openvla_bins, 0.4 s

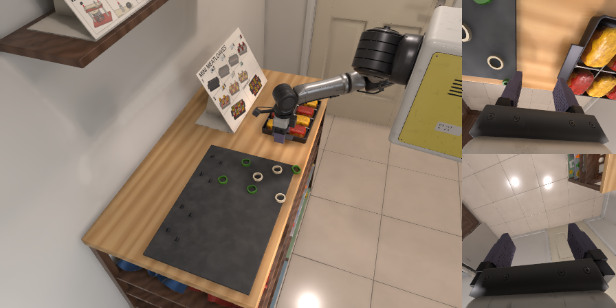R 823 -513 1105, 5 70 71, -88 -31 36, 94. L 195 -76 1308, 5 69 72, 39 -68 62, 56. Base. Camera 992, -5 -70 -72

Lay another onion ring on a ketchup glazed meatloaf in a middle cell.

128 128 128 128 128 128 255 115 184 97 128 128 128 153 128 128 128
